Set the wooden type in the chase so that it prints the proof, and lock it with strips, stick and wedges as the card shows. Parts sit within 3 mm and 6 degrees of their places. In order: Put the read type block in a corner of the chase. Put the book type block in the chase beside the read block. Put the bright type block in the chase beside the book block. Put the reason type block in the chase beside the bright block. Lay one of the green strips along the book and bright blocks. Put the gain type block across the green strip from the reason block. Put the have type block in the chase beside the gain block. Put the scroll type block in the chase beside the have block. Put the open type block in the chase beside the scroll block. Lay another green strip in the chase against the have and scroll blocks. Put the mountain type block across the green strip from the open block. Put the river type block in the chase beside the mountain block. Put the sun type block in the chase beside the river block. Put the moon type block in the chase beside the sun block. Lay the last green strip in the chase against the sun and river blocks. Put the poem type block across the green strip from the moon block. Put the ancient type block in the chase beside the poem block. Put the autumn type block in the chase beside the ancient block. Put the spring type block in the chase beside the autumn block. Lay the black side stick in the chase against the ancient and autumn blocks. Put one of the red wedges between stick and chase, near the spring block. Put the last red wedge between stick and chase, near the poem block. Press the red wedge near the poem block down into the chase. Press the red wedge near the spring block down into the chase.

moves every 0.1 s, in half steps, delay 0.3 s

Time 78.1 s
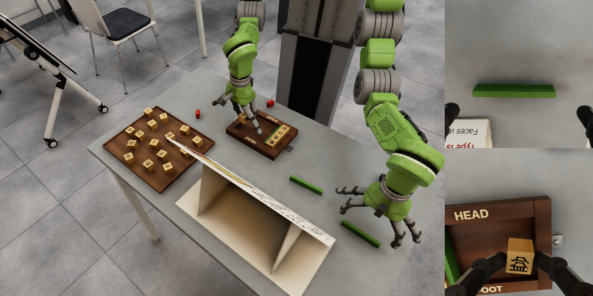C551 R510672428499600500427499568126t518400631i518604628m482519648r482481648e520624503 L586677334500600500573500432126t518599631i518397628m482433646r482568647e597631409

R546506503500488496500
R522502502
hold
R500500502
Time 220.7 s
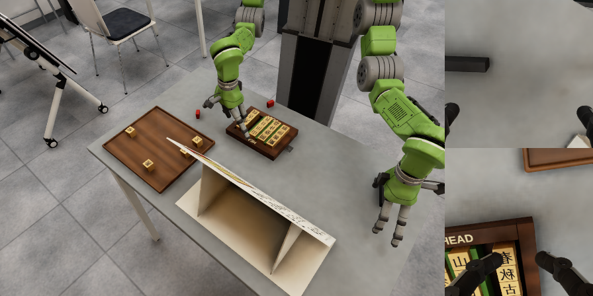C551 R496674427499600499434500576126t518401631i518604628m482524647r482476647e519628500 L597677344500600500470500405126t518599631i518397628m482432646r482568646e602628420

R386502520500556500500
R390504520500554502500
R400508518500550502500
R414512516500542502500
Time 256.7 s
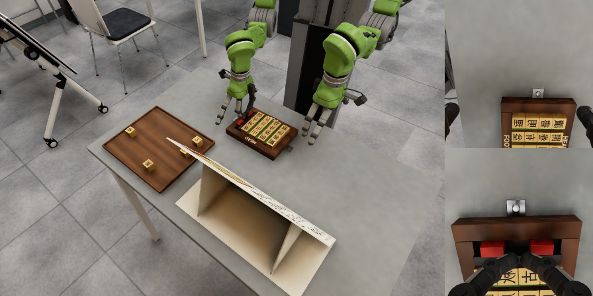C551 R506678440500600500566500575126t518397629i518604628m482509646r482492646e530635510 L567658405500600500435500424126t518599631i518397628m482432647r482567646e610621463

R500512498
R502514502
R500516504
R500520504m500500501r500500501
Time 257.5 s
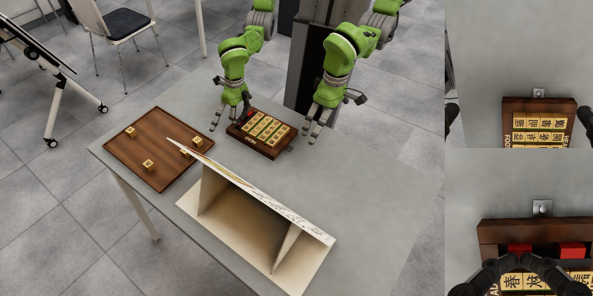C551 R503680436500600499566501575126t518397629i518604628m482508646r482492646e528636507 L567658405500600500435500424126t518599631i518397628m482432647r482567646e610621463

R502504504m500495501r500499502
R502496502
R500488504m500501499r500499499
R492480510m500502498r500499498
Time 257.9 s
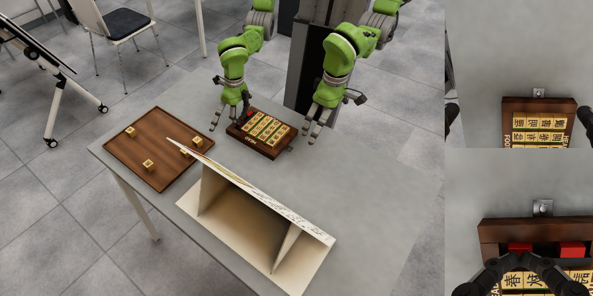C551 R503680436500600499566500575126t518397629i518604628m482507648r482493648e528636507 L567658405500600500435500424126t518599631i518397628m482432647r482567646e610621463

R482474516r500500498
R472466525
R465458531
R459454531
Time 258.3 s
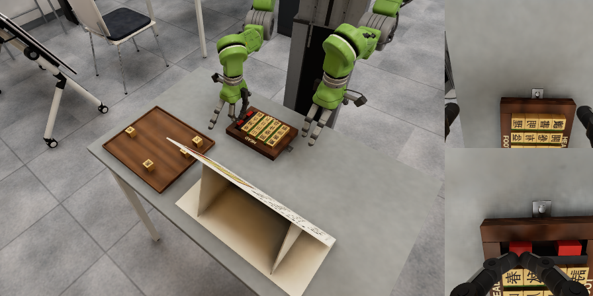C551 R501676438500600500566500575126t518397629i518604628m482508646r482492647e528634507 L567658405500600500435500424126t518599631i518397628m482432647r482567646e611621463

R459454531
R465460527
R472468523
R482478516
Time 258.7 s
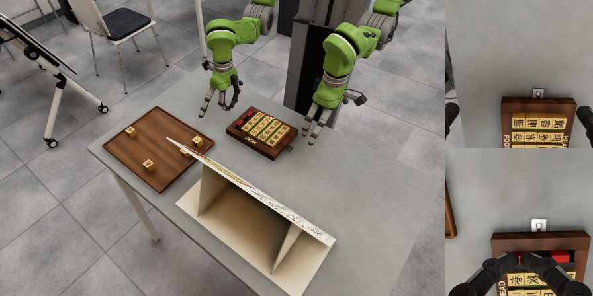C551 R493667444500600499566500575126t518397629i518604628m482508646r482492646e526629509 L567658405500600500435500424126t518599631i518397628m482432647r482567646e610621463

R488486510
R496494504
hold
hold
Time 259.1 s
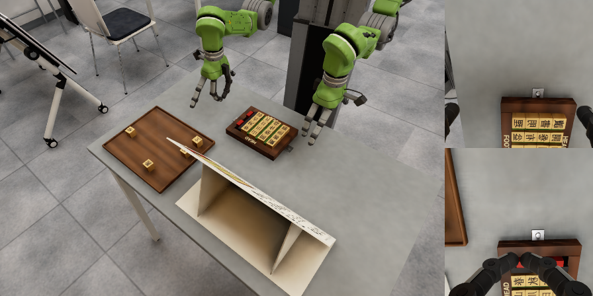C551 R488662448500600500566500575126t518397629i518604628m482508646r482492646e525625510 L567658405500600500435500424126t518599631i518397628m482432647r482567646e611621463

Rt500506505m500510499r500491499
Rt500500499m500513502r500488502
Rt500499499m500519504r500481504
Rt500498498m500519504r500481504
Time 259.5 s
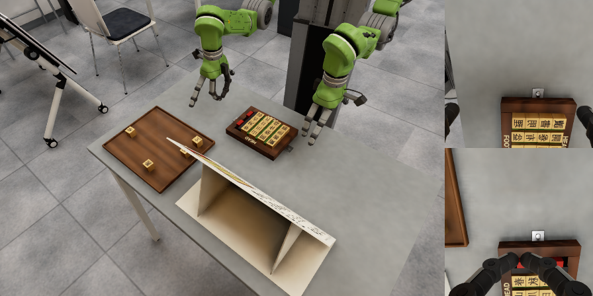C551 R488662447500600500566500575126t518398629i518604628m482510646r482491646e525625510 L567658405500600500435500424126t518599631i518397628m482432647r482567646e611621463

Rt500503502m500519503r500481503
Rt500503501m500519501r500481501
Rt500501500m500520500r500480500
Rm500520499r500480499
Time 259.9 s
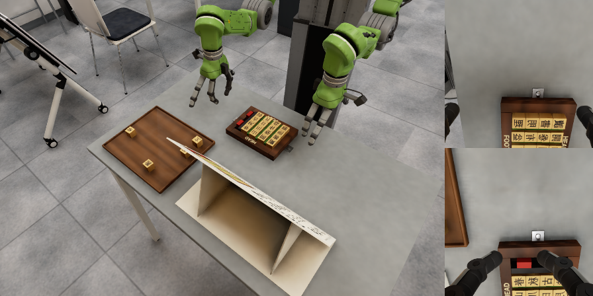C551 R488662447500600500566500575126t518399630i518604628m482531650r482470650e525625510 L567658405500600500435500424126t518599631i518397628m482432647r482567646e611621463

Rt500501501m500520498r500480498
Rm500519496r500482496
Rr500486497
hold
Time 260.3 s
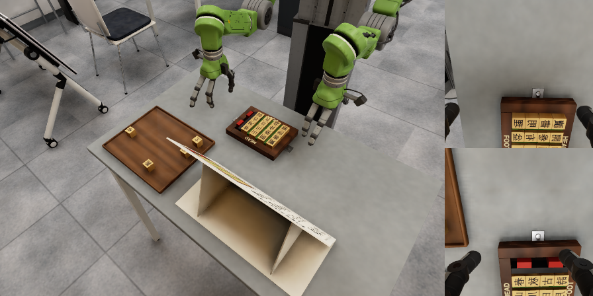C551 R488662447500600500566500575126t518400630i518604628m482555650r482447650e525625510 L567658405500600500435500424126t518599631i518397628m482432647r482567646e611621463

Rm500503499r500496499
hold
hold
hold
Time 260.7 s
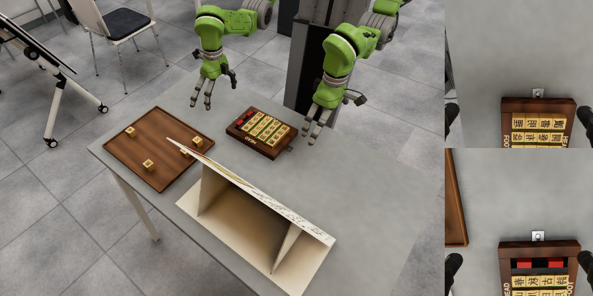C551 R488662447500600500566500575126t518402631i518604628m482567647r482433647e525625510 L567658405500600500435500424126t518599631i518397628m482432647r482567646e611621463

hold
hold
hold
hold
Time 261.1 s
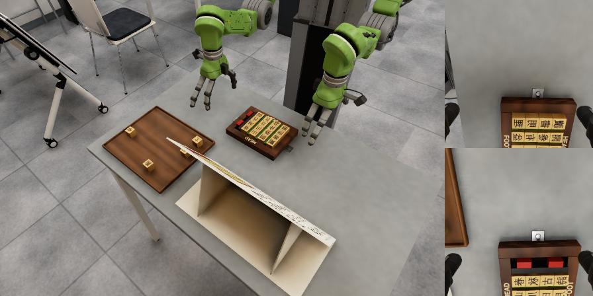C551 R488662447500600500566500575126t518402631i518604628m482567647r482433647e525625510 L567658405500600500435500424126t518599631i518397628m482432647r482567646e611621463

hold
hold
hold
hold
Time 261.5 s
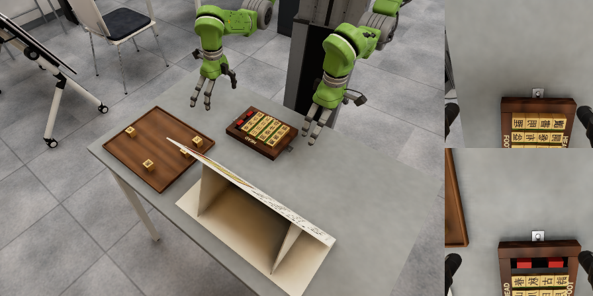C551 R488662447500600500566500575126t518402631i518604628m482567647r482433647e525625510 L567658405500600500435500424126t518599631i518397628m482432647r482567646e611621463

done
